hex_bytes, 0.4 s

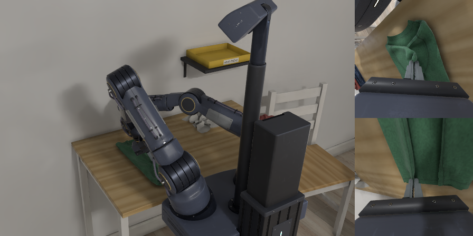R -161 956 1626, 19 91 37, -84 34 -42, 2. L -69 937 1382, 44 90 1, -90 44 -3, 2. Base. Camera 985, 1 47 88, 100 -2 0

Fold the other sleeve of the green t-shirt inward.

80B83682B84C800809FFF81A873854828832861FFF800800800
